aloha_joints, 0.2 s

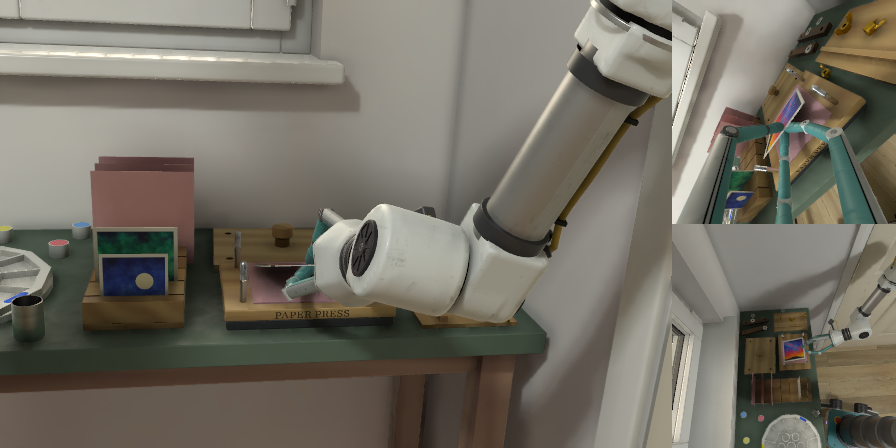R joints 3 76 -76 95 -100 -47 -18, 375 -340 65, 88 30 -37, -35 -12 -93, 0, tips 0 -6 199, 4 4 199, -5 4 199. Torso joints 484. Base. Camera -451 -380 380, 95 2 -30, 4 -100 5
[0.044, 1.327, -1.330, 1.662, -1.743, -0.828, -0.308, 0.00, 0.000, -0.006, 0.199, 0.004, 0.004, 0.199, -0.005, 0.004, 0.199, 0.484, 0.000, 0.000, 0.000]

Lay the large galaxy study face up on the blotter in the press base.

[0.074, 1.298, -1.379, 1.614, -1.754, -0.850, -0.292, 0.00, 0.000, 0.000, 0.197, -0.001, -0.001, 0.196, 0.001, -0.001, 0.196, 0.483, 0.000, 0.000, 0.000]
